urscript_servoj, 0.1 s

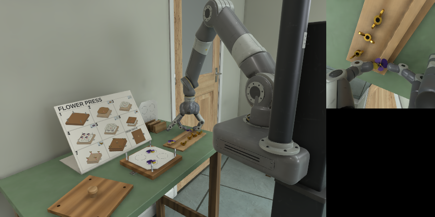R joints 12 40 -2 108 -8 37 -66, 568 -117 823, 0 0 -100, 74 68 0, 32, tips 0 -30 158, 30 122 160, 0 26 160, -30 120 161. Torso joints 753. Base. Camera -293 671 1279, 79 -55 -27, -58 -81 -3
servoj([0.2016, 0.6929, -0.0287, 1.8890, -0.1371, 0.6447, -1.1564])
rq_move(201)
set_thumb([0.000, -0.030, 0.158])
set_index([0.030, 0.122, 0.160])
set_middle([0.000, 0.026, 0.160])
set_ring([-0.030, 0.120, 0.161])
set_torso([0.753])
set_base([0.000, 0.000, 0.0000])

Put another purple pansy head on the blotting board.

rq_move(206)
set_thumb([0.000, -0.028, 0.157])
set_index([0.030, 0.118, 0.162])
set_middle([0.000, 0.024, 0.159])
set_ring([-0.030, 0.120, 0.160])
